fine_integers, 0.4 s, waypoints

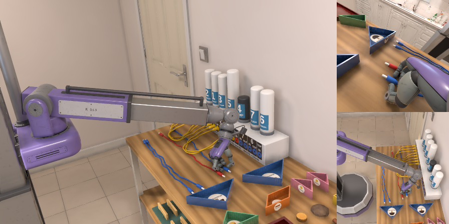R 654 -390 -3, 11 -27 -96, -99 -7 -10, 6, tips 17 30 104, 18 65 104, 6 37 86, -9 32 79, -18 32 70. Base. Camera -6 -1365 767, 38 85 -38, 89 -44 -11
65388,-39029,-304,21763,-20614,4045,606,1729,2962,10381,1824,6483,10401,641,3654,8647,-857,3160,7850,-1814,3215,7025,0,0,0

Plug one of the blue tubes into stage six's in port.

65484,-39014,-466,21772,-20627,4048,0,1729,3581,10392,1846,5774,10362,637,3659,8659,-857,3146,7796,-1781,3271,7125,-10,-1,-2
